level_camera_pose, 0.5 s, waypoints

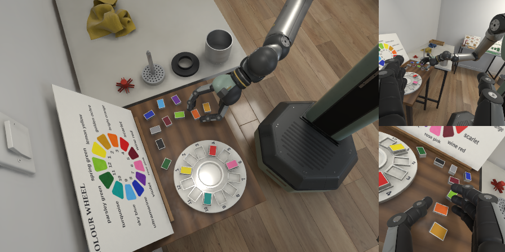R 26 692 324, -72 59 -35, -64 -38 67, 33, tips 0 -26 145, 23 25 147, 0 25 147, -23 25 147. L 384 421 10, -54 7 84, 83 -10 54, 126, tips 0 76 145, 23 -74 147, 0 -74 147, -23 -74 147. Camera 748, 0 93 37, 100 0 0
R507673331428559465436462567033t500500500i500500500m500500500r500500500 L596605252446507584583490554126t500500500i500500500m500500500r500500500

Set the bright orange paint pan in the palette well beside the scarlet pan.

R505674333425559469440462570033
